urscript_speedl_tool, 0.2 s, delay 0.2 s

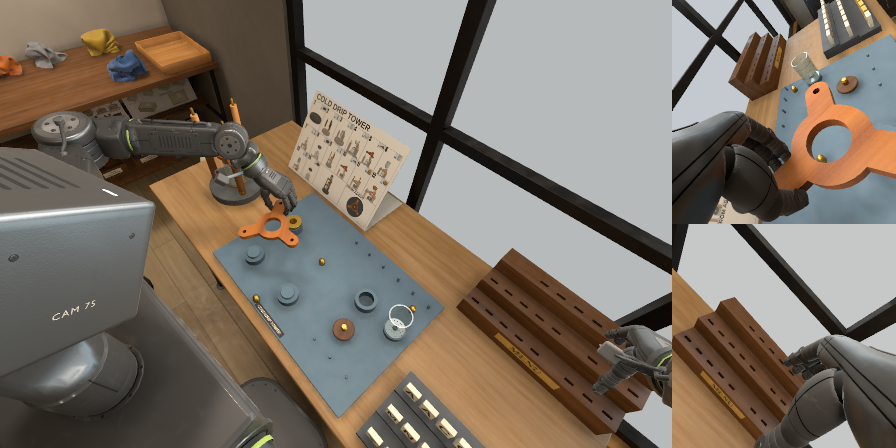R 426 484 129, 0 100 0, 66 0 75, 81, tips 13 -10 103, 18 89 104, 3 90 105, -11 90 102, -24 88 86. L -126 599 518, 0 100 0, -95 0 31, 25, tips 13 -19 105, 17 -57 106, 3 -56 105, -10 -53 103, -23 -53 92. Base. Camera 820, 2 78 62, 100 -3 0

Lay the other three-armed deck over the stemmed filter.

speedl(in_tool([0.000, 0.000, 0.000, 0.00, 0.00, 0.00]), a=5) # right
rq_move(0) # right
set_thumb([0.000, 0.000, 0.000]) # right
set_index([0.000, 0.000, 0.000]) # right
set_middle([0.000, 0.000, 0.000]) # right
set_ring([0.000, 0.000, 0.000]) # right
set_little([0.000, 0.000, 0.000]) # right
speedl(in_tool([-0.120, 0.090, -0.119, 0.01, 0.00, -0.68]), a=5) # left
rq_move(223) # left
set_thumb([0.000, 0.000, 0.000]) # left
set_index([0.000, 0.000, 0.000]) # left
set_middle([0.000, 0.000, 0.000]) # left
set_ring([0.000, 0.000, 0.000]) # left
set_little([0.000, 0.000, 0.000]) # left
set_base([0.000, 0.000, 0.00])
